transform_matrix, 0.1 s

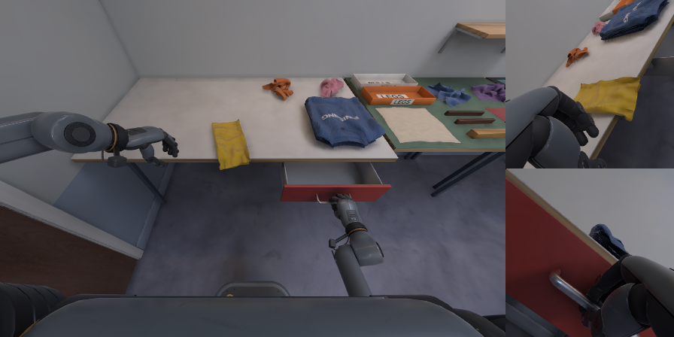R 458 -335 700, 62 -1 -78, 78 -1 62, 0, tips 16 47 120, 24 57 124, 6 56 123, -14 61 121. L 477 260 969, 10 -6 -99, -86 50 -11, 26, tips 17 -25 123, 25 -68 125, 6 -68 124, -14 -68 121. Base. Head 0 52. Camera 128 0 1358, 62 0 -79, 0 -100 0
right matrix: 0.012 0.781 0.624 0.458 1.000 -0.008 -0.010 -0.335 -0.003 0.625 -0.781 0.700; gripper: 0.000; thumb: 0.016 0.047 0.120; index: 0.024 0.057 0.124; middle: 0.006 0.056 0.123; ring: -0.014 0.061 0.121
left matrix: -0.499 -0.861 0.096 0.477 -0.866 0.496 -0.058 0.260 0.002 -0.112 -0.994 0.969; gripper: 0.026; thumb: 0.017 -0.025 0.123; index: 0.025 -0.068 0.125; middle: 0.006 -0.068 0.124; ring: -0.014 -0.068 0.121
base: 0.000 0.000 0.000
head: 0.002 0.901

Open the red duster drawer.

right matrix: 0.015 0.779 0.627 0.435 1.000 -0.009 -0.012 -0.335 -0.004 0.628 -0.779 0.702; thumb: 0.022 0.073 0.105; index: 0.022 0.037 0.114; middle: 0.006 0.048 0.120; ring: -0.014 0.056 0.119
left matrix: -0.499 -0.861 0.099 0.476 -0.866 0.496 -0.059 0.261 0.002 -0.115 -0.993 0.970; thumb: 0.017 -0.025 0.124; index: 0.026 -0.068 0.125; middle: 0.006 -0.069 0.124; ring: -0.015 -0.068 0.121
head: 0.004 0.900
